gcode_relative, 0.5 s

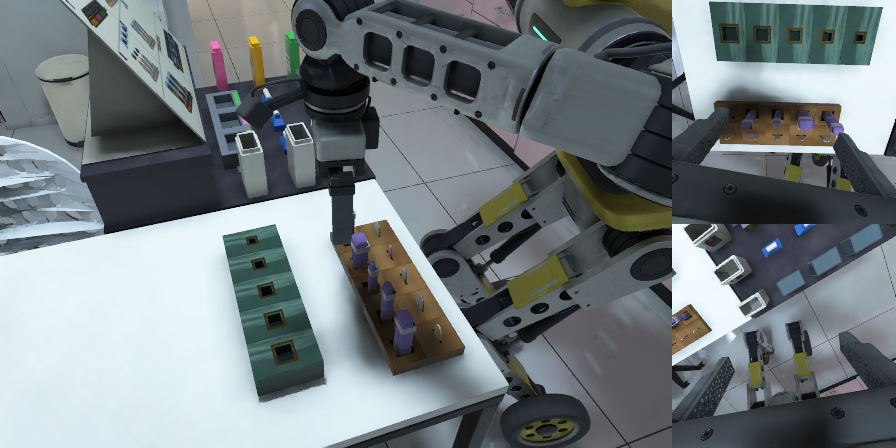R 388 -111 331, 0 0 -100, 0 -100 0, 110. L 435 286 181, 0 0 -100, 10 -100 0, 110. Base. Camera 440 732 541, -1 -75 -67, -100 2 -1

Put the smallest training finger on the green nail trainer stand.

T2 G91 G1 X-44.7 Y-3.4 Z-71.9 A0.1 B0.1 C10.5 S65.7
